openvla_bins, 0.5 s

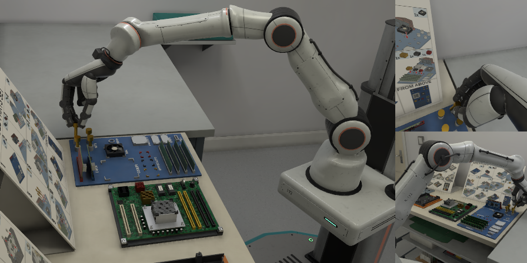R -345 -31 1427, -12 98 16, -89 -18 42, 4, tips 21 54 176, 35 83 179, 8 75 177, -14 61 79, -31 59 72. Base. Camera 791, 11 -86 -49

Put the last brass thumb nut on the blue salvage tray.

127 132 137 138 129 128 0 128 128 128 128 128 128 128 128 128 128 128 128 128 128 128 128 128 128
